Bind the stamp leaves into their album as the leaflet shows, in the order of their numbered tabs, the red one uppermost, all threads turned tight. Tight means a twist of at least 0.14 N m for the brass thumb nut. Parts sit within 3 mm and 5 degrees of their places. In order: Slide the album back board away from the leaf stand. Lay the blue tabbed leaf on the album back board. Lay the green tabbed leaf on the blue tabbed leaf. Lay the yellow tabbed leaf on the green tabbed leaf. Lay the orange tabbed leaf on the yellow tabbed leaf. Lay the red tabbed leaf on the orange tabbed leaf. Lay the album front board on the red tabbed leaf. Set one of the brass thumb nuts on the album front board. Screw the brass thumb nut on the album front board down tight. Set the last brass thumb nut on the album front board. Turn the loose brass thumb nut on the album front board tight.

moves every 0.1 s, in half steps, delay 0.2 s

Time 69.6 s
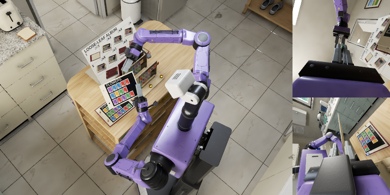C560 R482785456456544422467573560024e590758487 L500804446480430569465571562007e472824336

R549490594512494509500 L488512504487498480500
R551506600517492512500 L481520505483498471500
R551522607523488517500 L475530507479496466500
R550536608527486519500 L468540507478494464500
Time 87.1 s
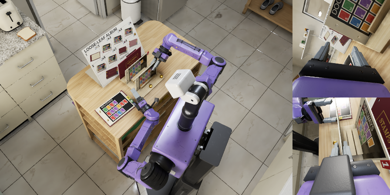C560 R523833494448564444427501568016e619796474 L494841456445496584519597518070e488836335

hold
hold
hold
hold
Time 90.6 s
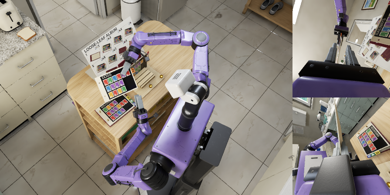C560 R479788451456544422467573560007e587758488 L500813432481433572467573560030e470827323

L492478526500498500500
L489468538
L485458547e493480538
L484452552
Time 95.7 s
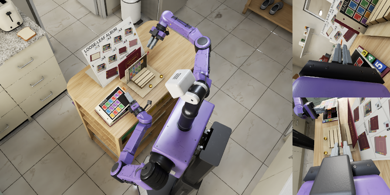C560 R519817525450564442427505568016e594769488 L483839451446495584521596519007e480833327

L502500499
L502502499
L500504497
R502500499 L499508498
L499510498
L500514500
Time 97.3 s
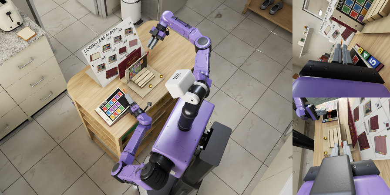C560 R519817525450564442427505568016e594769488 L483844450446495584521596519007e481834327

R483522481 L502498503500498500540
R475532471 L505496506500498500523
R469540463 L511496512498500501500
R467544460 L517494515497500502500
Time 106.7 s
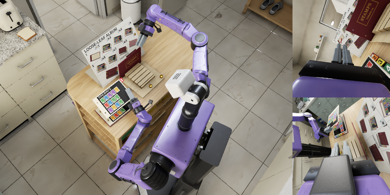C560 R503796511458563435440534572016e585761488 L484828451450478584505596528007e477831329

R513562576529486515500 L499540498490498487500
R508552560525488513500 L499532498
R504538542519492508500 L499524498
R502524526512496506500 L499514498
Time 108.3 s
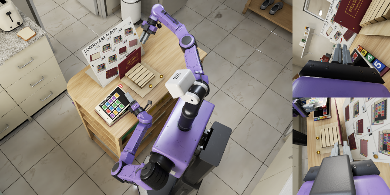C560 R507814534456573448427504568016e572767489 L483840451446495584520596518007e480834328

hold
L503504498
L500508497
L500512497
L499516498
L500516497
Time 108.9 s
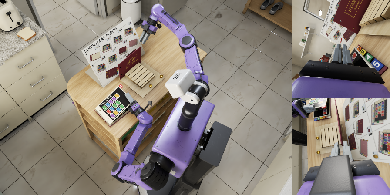C560 R507814534456573448427504568016e572767489 L483841450446495584520596518007e481834328

L502512499
L500508500
hold
hold
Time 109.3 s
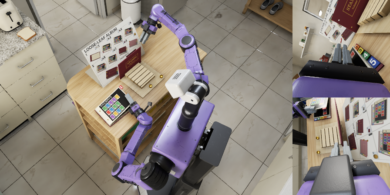C560 R507814534456573448427504568016e572767489 L483843450446495584520596518007e481834327

hold
R496506495 L502498499500500500540
R493512490 L502498499500500500540
R487524482 L501496502500500500540
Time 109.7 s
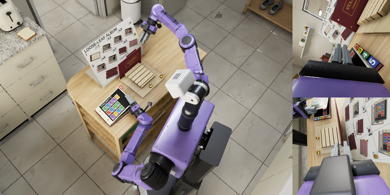C560 R507814534456573448427504568016e572767489 L483844450446495584520596518007e481834328

R479534476 L504494505500500500520
R473546468e518512501 L508490511
R469550463 L515490516
R469550463 L520490520498500501500
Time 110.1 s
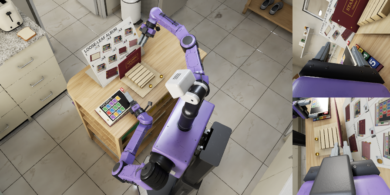C560 R504819530456573448427504568016e574767489 L484843451446495584520596518067e481834328

R473546465501500502500 L524492522
R479540469502500503500 L524490522
R482530473504500505500 L523488520
R488520481 L518484514
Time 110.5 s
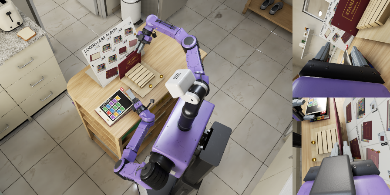C560 R498828524456573448427504568016e576769490 L487841455446495584519597518067e484834331

R493514488502500503500 L512486509
hold
L501496502
hold
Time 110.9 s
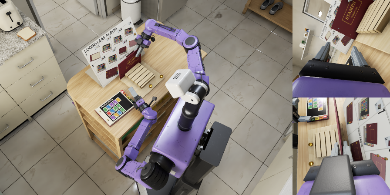C560 R496832521454573449427501568016e578770490 L491839457446496584519597518067e486834335

R502500499500502500484
hold
hold
hold
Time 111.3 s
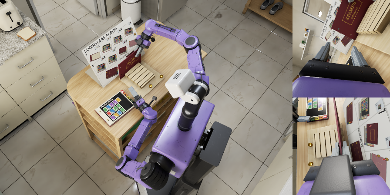C560 R497832520454573450427501568009e578770490 L491839457446496584519597518067e486834335

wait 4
L500502500
hold
hold
hold
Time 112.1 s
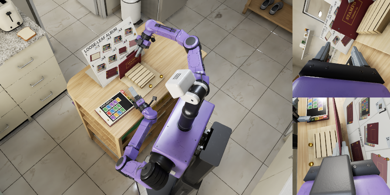C560 R497832520454573450427501568008e579770490 L491839457446496584519597518067e486834335

R498492501 L501494494502500503463
R498484501 L504486489505502506500
R499466498500500500500 L507474480511504514500
R497450492499502498500 L511462472516504521500
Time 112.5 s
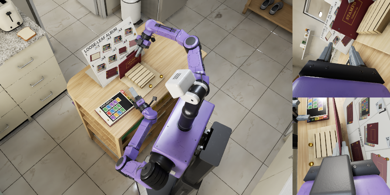C560 R497831520454573450427501568008e579770490 L491838457446494584518597518038e486834335

R493434475495504496500 L514454462519506528500
R489426453487506492500 L516448458521506531500
R484424427480508487500 L518448454524506532500
R479424406474510482500 L519448453524506532500
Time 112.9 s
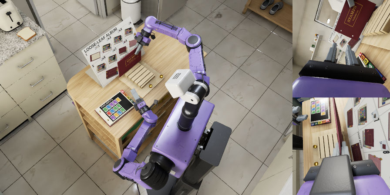C560 R496822518454573449428504570008e581767490 L493831452450479584505596527030e483834332

R475428391470512477500 L519454453525508533500
R472430383467514477500 L519458453525508533500
R471436379466514475500 L518462454525508533500
R472440378466514475500e499488498 L518466454524506532500
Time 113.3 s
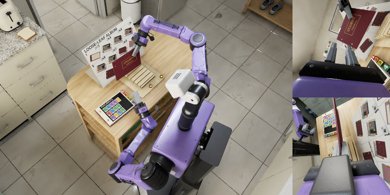C560 R492809501459570441435523573008e585762489 L496822443460457581488590541030e477832327

R472444381466514475500 L517470457523506530500
R472448383466514475500 L517474462519506525500
R473454385467514477500 L511482472515504519500
R474458389469512479500 L507488480511502514500
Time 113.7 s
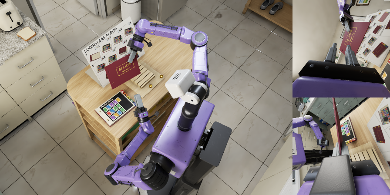C560 R487798479463563432448547571008e586759488 L500816435474439575473579555030e473829324

R475464398471512479500 L504494489
R478470411474510482500
R484478432479508486500
R489486453486506491500
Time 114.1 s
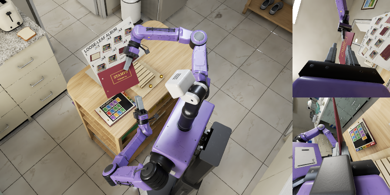C560 R482791460465555424461566565008e584756487 L501814431480433572467573559030e470827323

R493492475
R498496491496502498500
hold
hold
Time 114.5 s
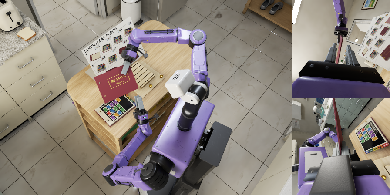C560 R480788452465550421467572561008e582754487 L501814431480433572467573560030e470827323

hold
L499494506
L497486512
L494474525
L491466534501500502500
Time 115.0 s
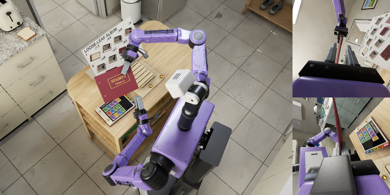C560 R480788452465550421467573560008e582754487 L501814432480433572467573560030e470827323

L487456545
L486450551
L486446554e493474543
L486448554
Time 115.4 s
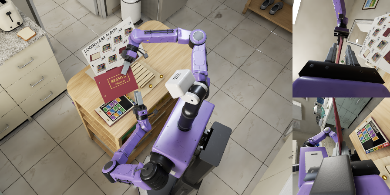C560 R480788452465550421467573560008e582754487 L499808437481432571467573560030e470826327

L488456547
L491464537
L494476525
L494482515
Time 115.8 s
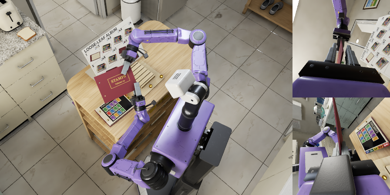C560 R480788452465550421467573560008e582754487 L497799447481432571467573560030e469821335

L498492507
hold
hold
L500500500500502500470
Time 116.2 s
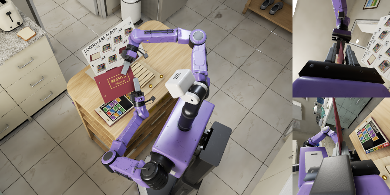C560 R480788452465550421467573560008e582754487 L496795451481432571467573560030e469820338

hold
L500500500500500500500
hold
hold
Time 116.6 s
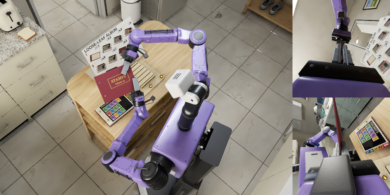C560 R480788452465550421467573560008e582754487 L496795451481433571467573560008e469819338

hold
R499500498500500500516
hold
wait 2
R504496505
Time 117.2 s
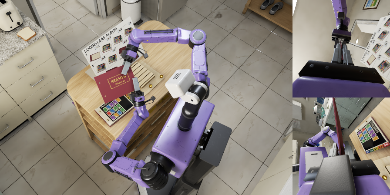C560 R480788452466550421467573560024e582754487 L496795451481433571467573560008e469820338

R507492512
R512482529
R520472545
R529466561501498502500 L499500498499500498500
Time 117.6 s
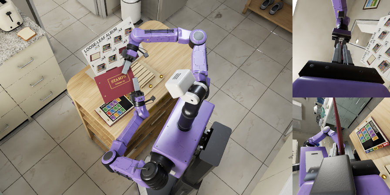C560 R480787453466550420467573560024e582754487 L496795451481433571467573560008e469820338

R536468571504494502500 L497504500496500495500
R547484575511486504516 L493512500492498489500
R557508572520474507500 L487522500485496484500
R568536569530462510500 L484532499480494477500
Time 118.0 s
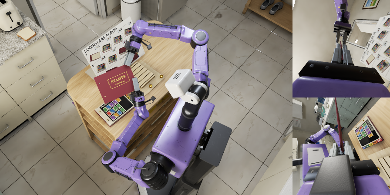C560 R486782465467551421465572560024e585755487 L495796451479434572469574559008e469820337

R577562565537452512500e505516504 L479542499477492473500
R582582561541448514500 L479552499476492468500
R584594554544444514500 L479560499475492467500
R585600549544444514500 L480570497473492468500
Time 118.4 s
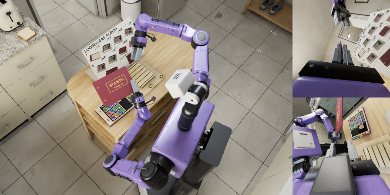C560 R498789477481563425446557562040e587756487 L492802451467448579479585548008e471823334

R583602543544444514500 L480578497473492468500
R581604541544444514500 L480588497473492468500
R580604539545444516500 L482596496474492469500
R579602538545444516500 L485598497475492471500
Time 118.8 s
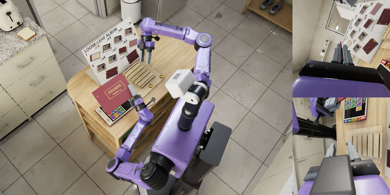C560 R514807486497581441422535551040e592762487 L488816451454470584497595532008e475829330

R575598533544446514500 L485594497479494476500
R572594528544446514500 L490580497485494481500
R565590523544446514500 L493564498489496488500
R560582520541448514500 L498546497
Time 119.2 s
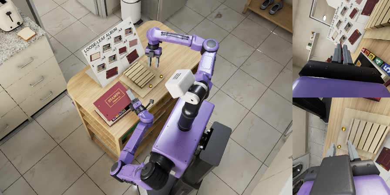C560 R528826493505594466405515528040e603771486 L485833450447491584513597519008e479833328

R552574516538452514500 L499528498
R542560513531462511500 L500516500
R530544507523472507500 L500506500500500500500
R518526504514484505500
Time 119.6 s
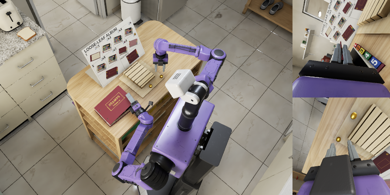C560 R539841497502600491400502498040e616784479 L485841450446496584516597515008e481835327

R508512501507492502500
hold
hold
hold
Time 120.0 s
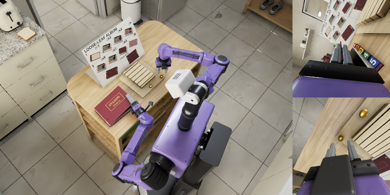C560 R542845497500600500401500488040e622791473 L485842450446496584517597515008e481835327

L500500500
L500502500
L498504501
L498508501
L500510500
L500512500
L499512498
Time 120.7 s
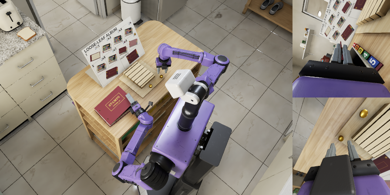C560 R542845497500600500401500488040e622791473 L484843450446496584517597515008e482835328

L499512498
hold
hold
hold
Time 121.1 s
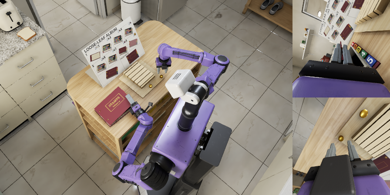C560 R542845497500600500401500488040e622791473 L484845450446496584517597515008e482835328

R500508500 L502498499498500501540
R500518500 L502498499498500501540
R500536500 L504498502500500500540
R501548502 L508498507500500500509
